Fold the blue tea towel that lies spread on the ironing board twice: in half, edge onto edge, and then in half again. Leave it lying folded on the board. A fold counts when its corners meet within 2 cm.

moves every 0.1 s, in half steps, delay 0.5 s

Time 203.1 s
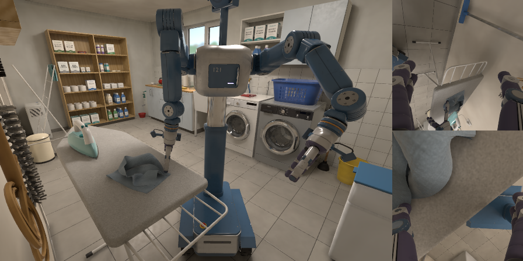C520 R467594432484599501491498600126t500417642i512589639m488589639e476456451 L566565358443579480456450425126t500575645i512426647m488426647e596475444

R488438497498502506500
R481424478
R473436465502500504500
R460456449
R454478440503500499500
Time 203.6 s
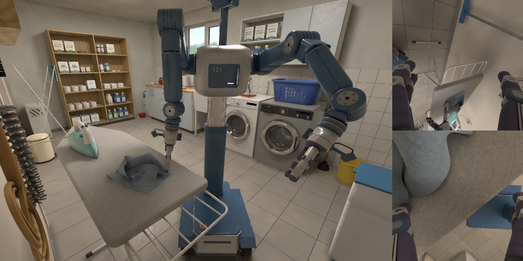C520 R467594432484599501491498600126t500417642i512589639m488589639e476454452 L566565358443579480456450425126t500575645i512426647m488426647e596475444

R450496432
R451510433
R462534452
R473554472498500503500
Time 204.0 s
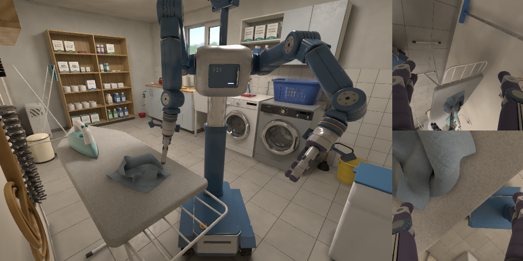C520 R464580426481598501492498600126t500419643i512589639m488589639e472446458 L566565358443579480456450425126t500575645i512426647m488426647e596475444

R485558490
R492548497
R498534503
R498524506
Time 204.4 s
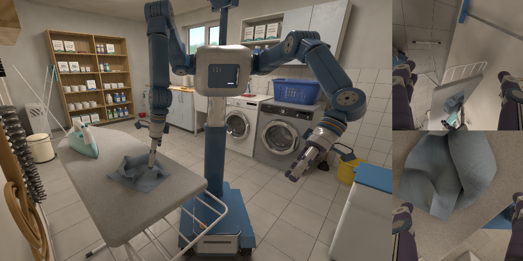C520 R454580411482598502492496600126t500419643i512589639m488589639e463453455 L565565358443579480456450425126t500575645i512426647m488426647e596475444

R497512508
hold
hold
hold
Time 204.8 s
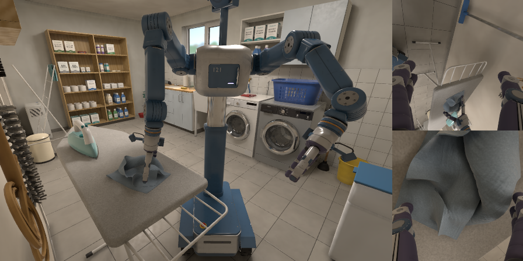C520 R452591408481598502492496600126t500419643i512589639m488589639e463462450 L566565358443579480456450425126t500575645i512426647m488426647e596475444

hold
hold
hold
hold
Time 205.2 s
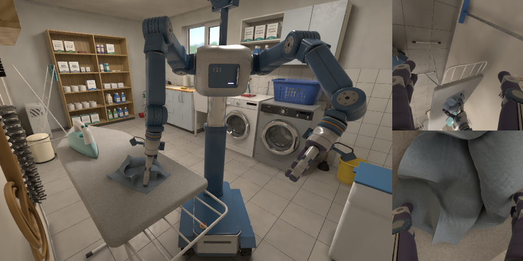C520 R452594408481598501492498600126t500419643i512590638m488589639e463463450 L566565358443579480456450425126t500575645i512426647m488426647e596475444

R495494507
R497488505
R498490496
R498494489
R497504493
R496510502
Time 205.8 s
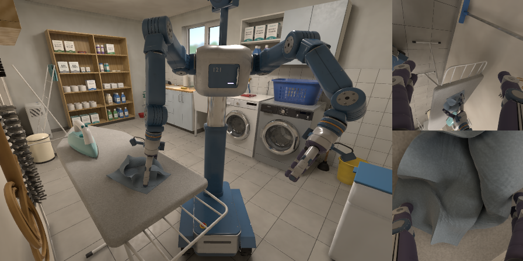C520 R452594408481598501492498600126t500419643i512590638m488589639e463463450 L566565358443579480456450425126t500575645i512426647m488426647e596475444

hold
hold
R497502508
R499500512
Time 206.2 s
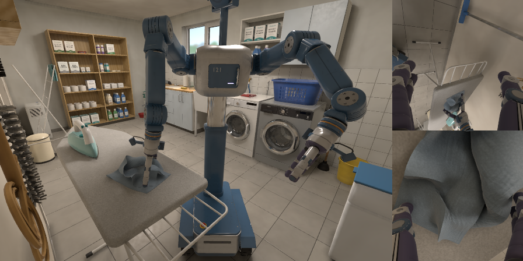C520 R452592406481598501492497600126t500419643i512590638m488589639e464463449 L566565358443579480456450425126t500575645i512426647m488426647e596475444

R500500517
R501500520
R503498521
R503498521
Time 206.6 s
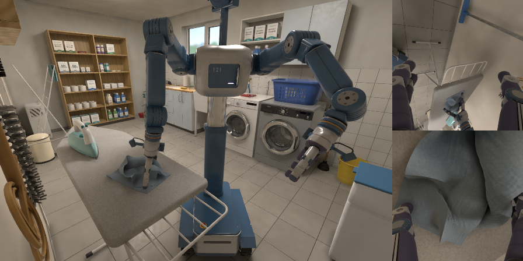C520 R452594406481598501492497600126t500419643i512590638m488589639e464464449 L566565358443579480456450425126t500575645i512426647m488426647e596475444

R503500521
R503500521
hold
hold
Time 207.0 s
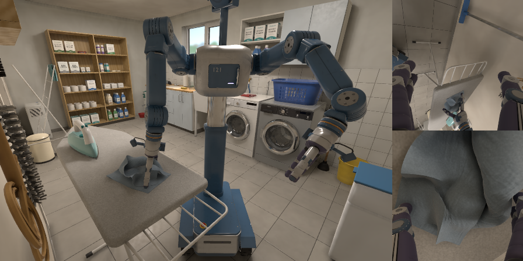C520 R453594408481598501492498600126t500418642i512590638m488589639e465463449 L566565358443579480456450425126t500575645i512426647m488426647e596475444

hold
hold
hold
R496484509
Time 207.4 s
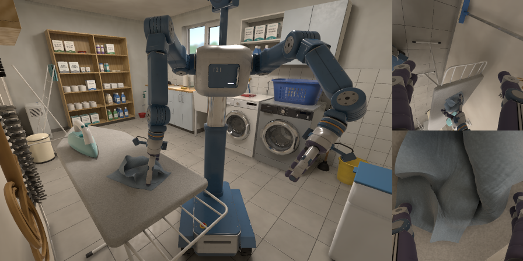C520 R455594410481598501492498600126t500418642i512590638m488589639e465462450 L566565358443579480456450425126t500575645i512426647m488426647e596475444

R498468513
R501462520
R504470527
R503482521
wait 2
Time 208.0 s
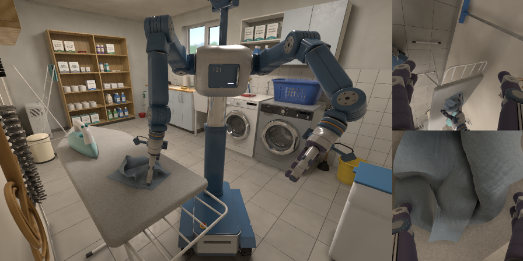C520 R455592411481598501492497600126t500419643i512590638m488589639e465459451 L566565358443579480456450425126t500575645i512426647m488426647e596475444

hold
R498510511
R499520516
R500526517
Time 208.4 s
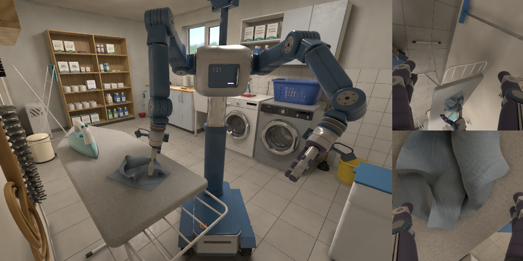C520 R456587414481598501492497600126t500419643i512590638m488589639e465455453 L566565358443579480456450425126t500575645i512426647m488426647e596475444

R499524512
R497516508
R497510508
hold
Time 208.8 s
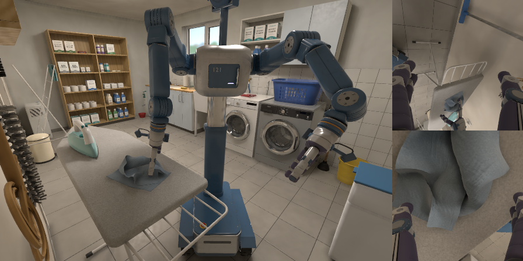C520 R456589414481598502492497600126t500419643i512590638m488589639e466457452 L566565358443579480456450425126t500575645i512426647m488426647e596475444

hold
R501500506
R507500500502502501500
R517500497502504501500
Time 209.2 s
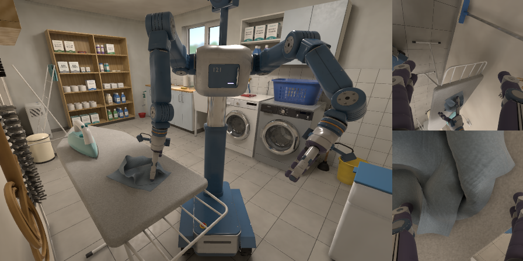C520 R456593415481598502492497600126t500419643i512590638m488589639e466460450 L566565358443579480456450425126t500575645i512426647m488426647e596475444

R522500493501506503500
R526502491499506502500
R526504491499506502500
R524502490501506503500
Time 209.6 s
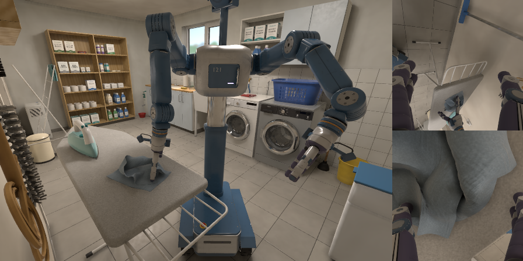C520 R457593415481598501492497600126t500419643i512590638m488589639e468460450 L565565358443579480456450425126t500575645i512426647m488426647e596475444

R521502487502506501500
R515502486502506501500
R507502483500506500500
R500502483500508500500
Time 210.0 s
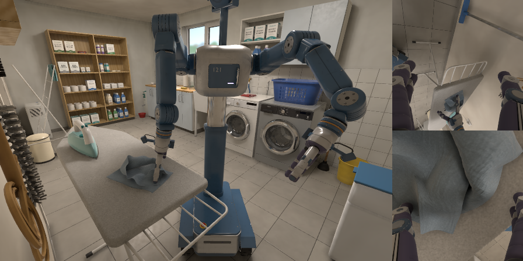C520 R462594412481598502497497600126t500419643i512590638m488589639e474461449 L566565358443579480456450425126t500575645i512426647m488426647e596475444

R494502481502508501500
R491500482502510501500
R490500479502510501500
R490502483502508501500
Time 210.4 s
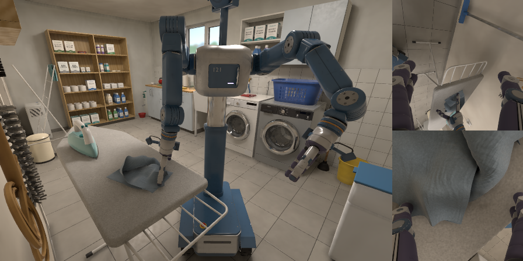C520 R466594409480598503502497600126t500420643i512590638m488589639e478463448 L566565358443579480456450425126t500575645i512426647m488426647e596475444

R493500488501506503500
R495500494
R496500499502502501500
hold
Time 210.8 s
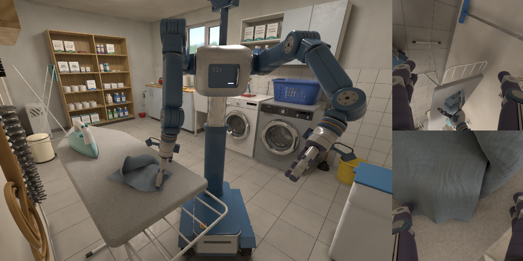C520 R466594405480598504508498600126t500420643i512590638m488589639e478465447 L566565358443579480456450425126t500575645i512426647m488426647e596475444

R495500504
hold
hold
hold
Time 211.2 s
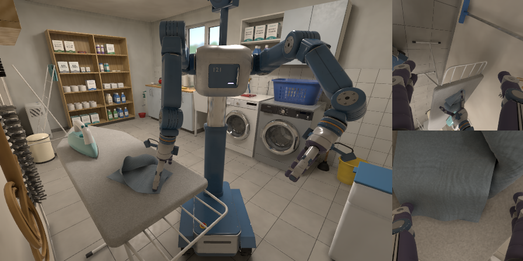C520 R465594402480598504511498599126t500420643i512590638m488589639e478466447 L566565358443579480456450425126t500575645i512426647m488426647e596475444

R495462504t500514502i500474508m500474508
R494426505t500517502i500472508m500473508
R485408519500498500500m500476506
R472416537500494500500t500508500i500484501m500484501
R459422550497490501500t500504500i500487500m500487500
R453434558497488501500t500504500i500487500m500487500
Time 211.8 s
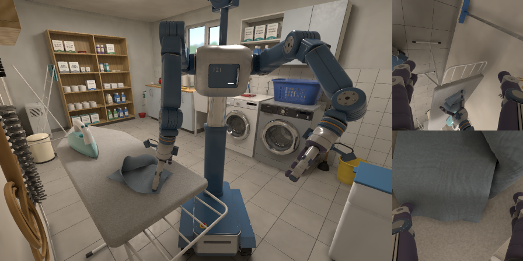C520 R465594402480598505511497599126t500420643i512589639m488589639e477465447 L566565358443579480456450425126t500575645i512426647m488426647e596475444

R449456567499488502500t500503500i500487500m500487500
R446478579502490501500t500504500i500494501m500494501
R444498590502490501500t500507500i500494501m500494501
R446508594501492503500t500510500i500497500m500497500
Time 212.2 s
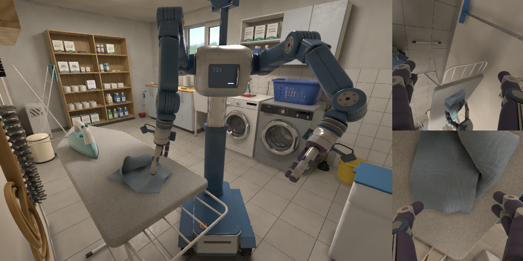C520 R462576406480598504508498600105t500437645i512559646m488559646e472449456 L566565358442579480456450425126t500575645i512426647m488426647e596475444

R446514597501492503500t500512500
R450512592501492503500t500503500i500497500m500497500
R465510566t500509500i500491500m500491500
R482504534503498502500t500502500i500501500m500501500
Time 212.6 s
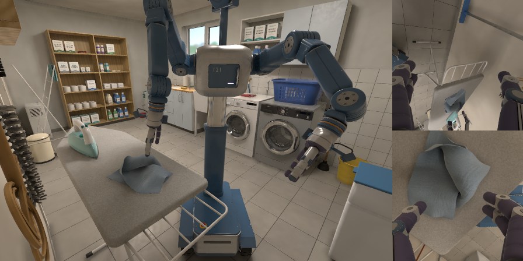C520 R453569419481598501499499600088t500442646i512547647m488547647e455440467 L566565358443579480456450425126t500575645i512426647m488426647e596475444

R492500516503500502500t500504500i500498500m500498500
Rt500500499i500505500m500504500
Ri500503500
R494500513
